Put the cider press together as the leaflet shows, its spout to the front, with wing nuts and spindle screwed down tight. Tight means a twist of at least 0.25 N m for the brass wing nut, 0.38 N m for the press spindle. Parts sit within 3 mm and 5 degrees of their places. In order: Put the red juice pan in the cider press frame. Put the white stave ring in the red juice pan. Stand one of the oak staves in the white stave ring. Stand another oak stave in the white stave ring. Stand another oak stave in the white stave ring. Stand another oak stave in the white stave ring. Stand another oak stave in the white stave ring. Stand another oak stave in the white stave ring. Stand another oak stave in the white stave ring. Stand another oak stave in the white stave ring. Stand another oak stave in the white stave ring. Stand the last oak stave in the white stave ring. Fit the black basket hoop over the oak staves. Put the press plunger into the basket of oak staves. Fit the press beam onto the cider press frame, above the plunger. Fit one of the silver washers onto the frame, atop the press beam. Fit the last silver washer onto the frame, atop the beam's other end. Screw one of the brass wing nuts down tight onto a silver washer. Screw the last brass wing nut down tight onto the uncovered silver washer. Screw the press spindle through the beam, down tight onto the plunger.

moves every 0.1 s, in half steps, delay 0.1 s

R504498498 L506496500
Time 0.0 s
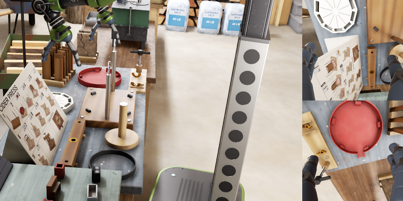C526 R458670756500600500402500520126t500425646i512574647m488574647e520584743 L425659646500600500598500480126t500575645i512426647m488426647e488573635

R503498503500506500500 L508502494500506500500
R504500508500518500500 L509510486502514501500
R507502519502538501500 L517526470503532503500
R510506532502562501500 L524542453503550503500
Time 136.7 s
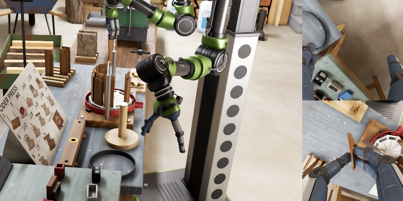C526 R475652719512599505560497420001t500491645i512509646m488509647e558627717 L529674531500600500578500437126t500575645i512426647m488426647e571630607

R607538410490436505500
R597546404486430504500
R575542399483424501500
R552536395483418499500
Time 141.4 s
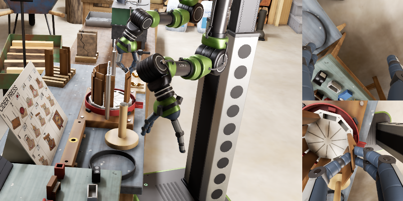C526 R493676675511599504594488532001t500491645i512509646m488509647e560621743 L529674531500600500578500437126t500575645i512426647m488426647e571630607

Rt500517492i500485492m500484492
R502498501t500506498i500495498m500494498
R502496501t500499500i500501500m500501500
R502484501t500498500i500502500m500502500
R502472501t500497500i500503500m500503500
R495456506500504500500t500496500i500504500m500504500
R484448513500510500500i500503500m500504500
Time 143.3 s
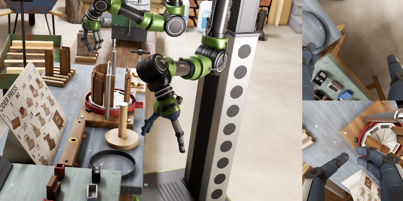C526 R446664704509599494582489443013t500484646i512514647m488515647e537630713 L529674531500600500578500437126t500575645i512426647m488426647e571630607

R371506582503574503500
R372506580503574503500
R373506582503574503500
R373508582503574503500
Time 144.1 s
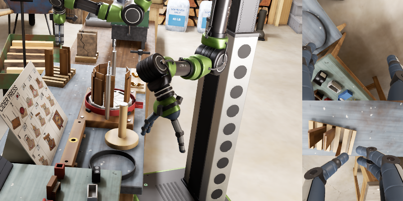C526 R401669731501600491507491401013t500484646i512514647m488515647e485617715 L529674531500600500578500437126t500575645i512426647m488426647e571630607

R438552542502538501500
R467548524502522501500
R488532508
hold
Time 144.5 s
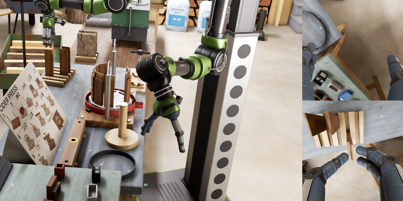C526 R391676738500600492486492401013t500484646i512514647m488515647e474609718 L529674531500600500578500437126t500575645i512426647m488426647e571630607

hold
R503500500
hold
hold
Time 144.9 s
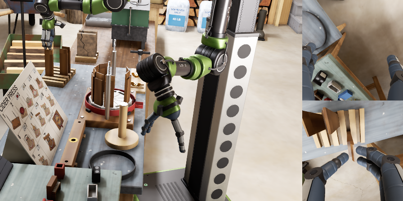C526 R390678738499600493485492401013t500484646i512514647m488515647e473608718 L529674531500600500578500437126t500575645i512426647m488426647e571630607

R501502498
R501506498
R501512496
R501518496
R501522496
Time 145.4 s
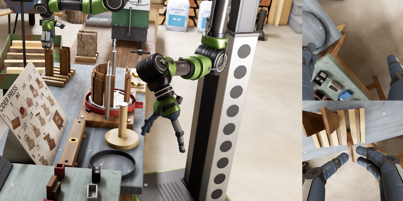C526 R390680738499600492485492401013t500484646i512514647m488515647e473608718 L529674531500600500578500437126t500575645i512426647m488426647e571630607

R501522498
R501518498
R503512500
R503506500
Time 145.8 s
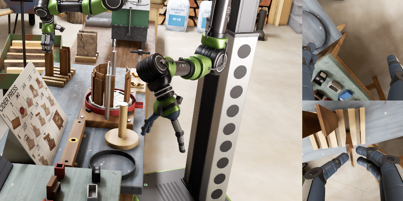C526 R390684738499600492485492401013t500484646i512514647m488515647e472607718 L529674531500600500578500437126t500575645i512426647m488426647e571630607

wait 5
R503496500
hold
hold
hold
R503500500t500504500i500496500m500494499
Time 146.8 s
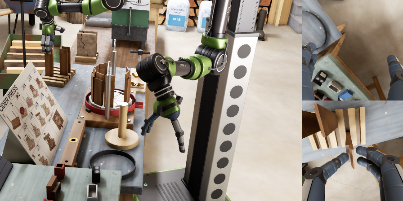C526 R390684738499600492485492401013t500484646i512514647m488515647e472607718 L529674531500600500578500437126t500575645i512426647m488426647e571630607

Rt500505500i500495500
Rt500505500i500495500m500494500
Rt500505500i500495500m500495500
R503496500t500501500i500495500m500500499
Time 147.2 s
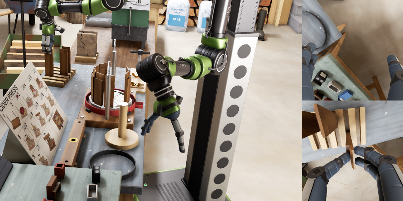C526 R390684738499600493485492401004t500488646i512510647m488510647e472607718 L529674531500600500578500437126t500575645i512426647m488426647e571630607

R503494500t500505497i500496498m500496498
R503482500t500515493i500490495m500489495
R503466497500502500500t500523487i500484491m500482491
R500448487500510500500t500524487i500482491m500481491
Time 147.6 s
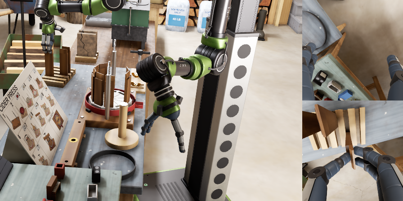C526 R390682738499600492484492402001t500490645i512508646m488509646e472607718 L529674531500600500578500437126t500575645i512426647m488426647e571630607

R500440472500522500500t500523487i500482491m500481491
R498446443499544502500
R497460416497566500500
R496482397497584500500
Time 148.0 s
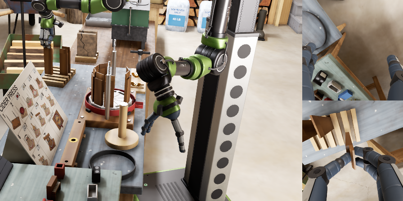C526 R389675732497600492469492405001t500491644i512508646m488509646e472607716 L529674531500600500578500437126t500575645i512426647m488426647e571630607

R497502385496592502500
R497518382496596502500
R500526382495598503500
R507528383495600506500
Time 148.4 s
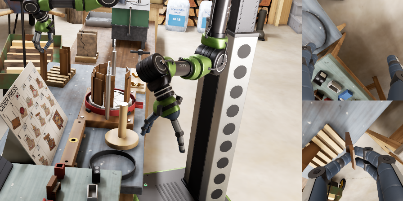C526 R388676711491599494422489438001t500491644i512508646m488509646e464599708 L529674531500600500578500437126t500575645i512426647m488426647e571630607

R513524383495600506500
R520516383496600505500
R526508383497602500500
R537504385495602496500
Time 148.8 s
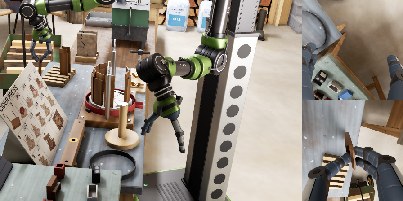C526 R390679691485599500402485490001t500491644i512508646m488509646e463598702 L529674531500600500578500437126t500575645i512426647m488426647e571630607

R551500386495600493500
R570494392494594495500
R588486399494588498500
R607472407493578499500
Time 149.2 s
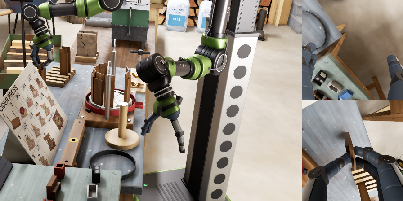C526 R399679673489599506411488543001t500491644i512508646m488509646e473607698 L529674531500600500578500437126t500575645i512426647m488426647e571630607

R622460415493570502500
R633446424493560499500
R639436429493550499500
R642428434494542498500
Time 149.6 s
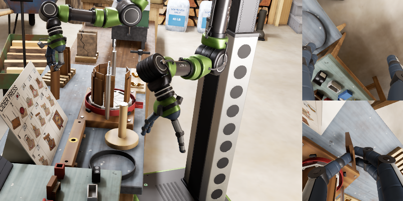C526 R420671660491599506432489572001t500491644i512508646m488509646e494620698 L530674531500600500578500437126t500575645i512426647m488426647e571630607

R642422437494536498500
R644418441493530496500
R645416447490526497500
R647418454487522497500
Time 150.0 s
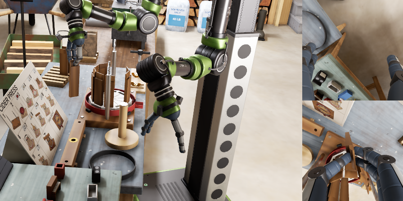C526 R443659650493600505446492584001t500491644i512508646m488509646e511627700 L529674531500600500578500437126t500575645i512426647m488426647e571630607

R647424462485520496500
R642440481488516495500
R632458496492510494500
R611482508498504493500
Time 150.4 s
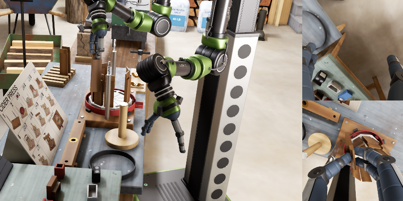C526 R466648645495600499454498589001t500491644i512508646m488509646e524630706 L530674531500600500578500437126t500575645i512426647m488426647e571630607

R596504510501498493500t500522488i500481490
R586534507504492493500
R581560506505486494500
R569584514508482499500
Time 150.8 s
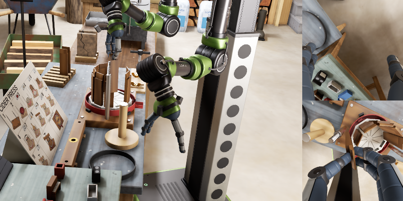C526 R481652646499600501452499587001t500491644i512508646m488509646e533630712 L529674531500600500578500437126t500575645i512426647m488426647e571630607

R555596525512480505500
R532584530512482508500
R515562529509488508500
R503536518506492505500
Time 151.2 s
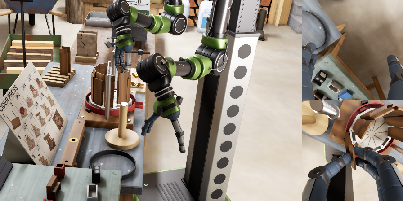C526 R488666650495600507443492582001t500491644i512508646m488509646e540630719 L530674531500600500578500437126t500575645i512426647m488426647e571630607

hold
hold
hold
hold
hold
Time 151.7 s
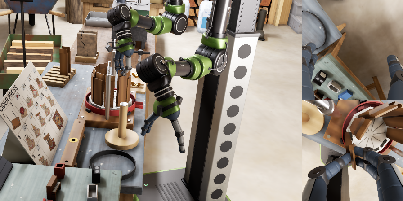C526 R487668651494599508442490581001t500491644i512508646m488509646e541630719 L529674531500600500578500437126t500575645i512426647m488426647e571630607

R502500504
R499502507
R498504509500502500500
R497504510
R497504513
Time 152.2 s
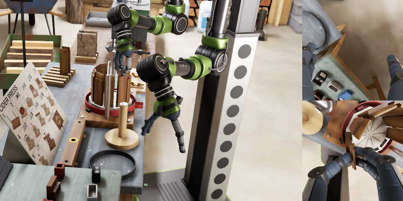C526 R487669652494599508442490581001t500491644i512508646m488509646e541630720 L529674531500600500578500437126t500575645i512426647m488426647e571630607

R497504513
R498504512500502500500
R498504509
R499504507
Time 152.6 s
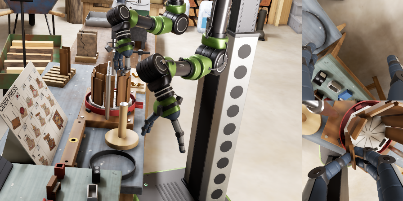C526 R486669653494599508443490581001t500491644i512508646m488509646e542630720 L529674531500600500578500437126t500575645i512426647m488426647e571630607

R500506506
R502508504
R502512501
R502512501
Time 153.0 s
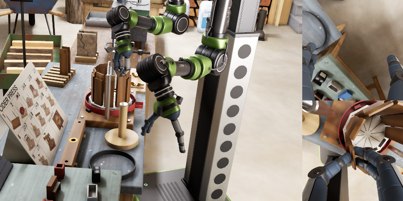C526 R486671654495599508443490582001t500491644i512508646m488509646e542630720 L529674531500600500578500437126t500575645i512426647m488426647e571630607

R502514501
R502514501
R500514500
R500512500
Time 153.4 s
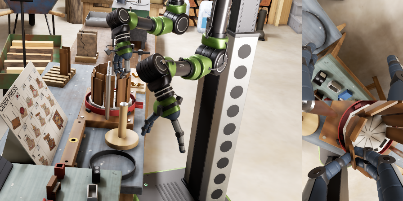C526 R486673654495599509443490582001t500491644i512508646m488509646e543630721 L529674531500600500578500437126t500575645i512426647m488426647e571630607

R500512500501500498500
R500510500
R500508500
hold
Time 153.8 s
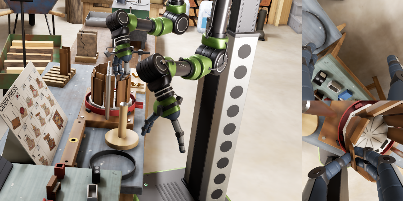C526 R486675654495599509443490582001t500491644i512508646m488509646e542630720 L529674531500600500578500437126t500575645i512426647m488426647e571630607

Rt500521489m500480491
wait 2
Rt500511495i500490495m500490495
R502496501t500501500i500499500m500500499
R502486501t500499500i500501500m500502500
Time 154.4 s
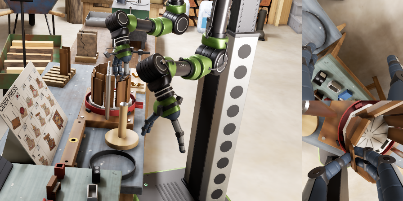C526 R486676654495599509443490582002t500490645i512509646m488509646e542630720 L529674531500600500578500437126t500575645i512426647m488426647e571630607

R500472503t500498500i500503500m500503500
R496458507t500497500i500503500m500503500
R489450517500504500500
R471450538500512500500t500498500i500503500m500502500
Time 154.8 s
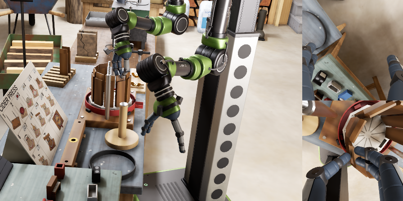C526 R485670654495599509443490582008t500487645i512512647m488513646e542630719 L529674531500600500578500437126t500575645i512426647m488426647e571630607

R448452561499520502500t500498500m500502500
R422464589499526502500i500502500
R404478610499532502500
R394494622499536502500t500499500
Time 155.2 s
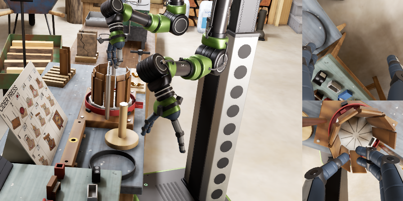C526 R474664667496600508455491589012t500485645i512514646m488514646e541630717 L529674531500600500578500437126t500575645i512426647m488426647e571630607

R390504627500538503500
R390510627502538504500
R390510627502538504500
R390510630502536504500
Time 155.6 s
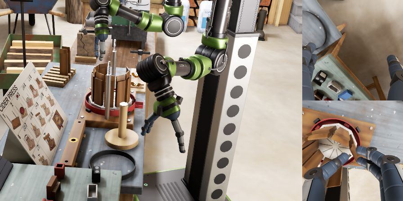C526 R456665687497600508475491596013t500484645i512514647m488515646e535630713 L529674531500600500578500437126t500575645i512426647m488426647e571630607

R389510631500536503500
R389508634500532503500
R388506636502530501500
R389504637502528501500
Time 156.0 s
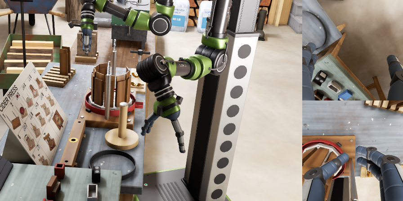C526 R440666705498600508492492599013t500484645i512514647m488515646e525630713 L529674531500600500578500437126t500575645i512426647m488426647e571630607

R388504639500526500500
R388508639500524500500
R391514636500522500500
R402530622500520500500
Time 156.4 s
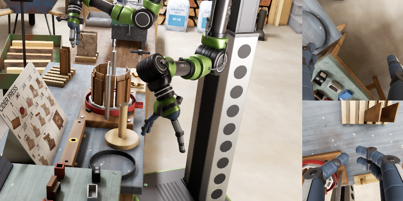C526 R419668730500600508508492599013t500484645i512514647m488515646e503625721 L529674531500600500578500437126t500575645i512426647m488426647e571630607

R418546603500516500500
R445552571500512500500
R471548541
R489534517
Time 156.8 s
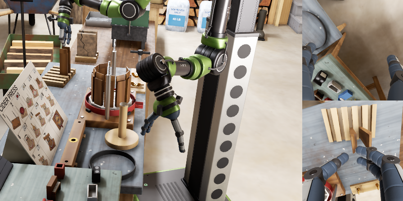C526 R408676744502600507515493599013t500484645i512514647m488515646e491619728 L529674531500600500578500437126t500575645i512426647m488426647e571630607

hold
hold
R501500498502500501500
hold
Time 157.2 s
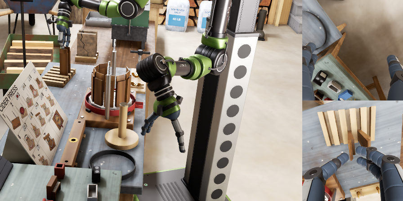C526 R407678745501600507516493598013t500484645i512514647m488515646e491618728 L529674531500600500578500437126t500575645i512426647m488426647e571630607

hold
R500502497
R498504496
R498510496
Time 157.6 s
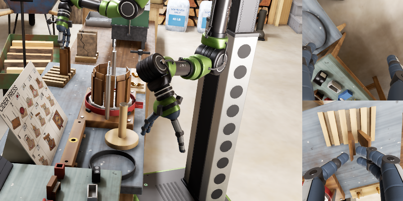C526 R407679744501600508516492598013t500484645i512514647m488515646e491618728 L529674531500600500578500437126t500575645i512426647m488426647e571630607

R500516497
R501522498
R501526498
R503522500
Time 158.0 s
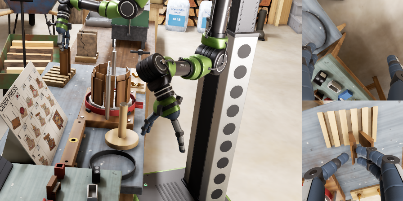C526 R407681744501600508516492598013t500484645i512514647m488515646e490618728 L529674531500600500578500437126t500575645i512426647m488426647e571630607

R502516501
hold
hold
hold
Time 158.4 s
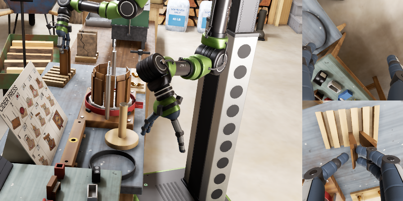C526 R407684744501600508516492598013t500484645i512514647m488515646e490618728 L529674531500600500578500437126t500575645i512426647m488426647e571630607

hold
R501500498t500504500i500495500m500495500
hold
Rt500504500i500495500m500495500
Rt500504500i500495500m500495500
R503498500t500499500i500495500m500495500
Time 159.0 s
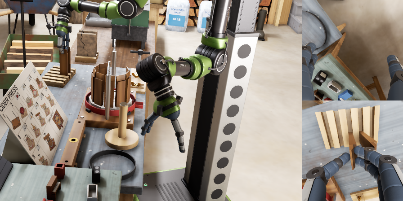C526 R407684744501600508516492598006t500487645i512510647m488511647e490618728 L529674531500600500578500437126t500575645i512426647m488426647e571630607

R503494500t500504499i500497499m500497499
R503482500t500514493i500490495m500491495
R504466498t500523488i500485492m500485492
R508444494t500524486i500482490m500483490
